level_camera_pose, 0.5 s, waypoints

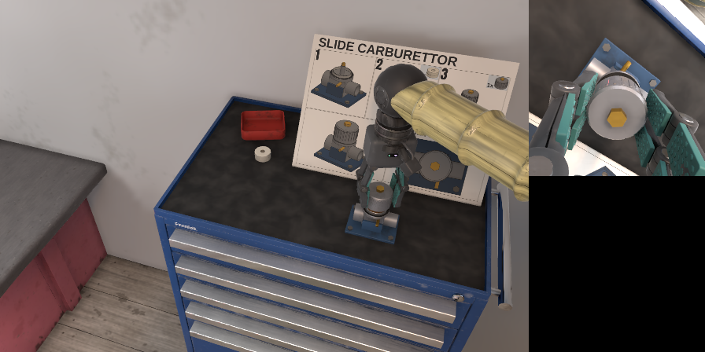R 215 668 677, -1 100 -1, -100 -1 -3, 50. Base. Camera 762, -1 68 74, 100 1 0
R554667419499600499400499497050 B500500500

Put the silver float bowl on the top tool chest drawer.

R545661422500600499437501578041
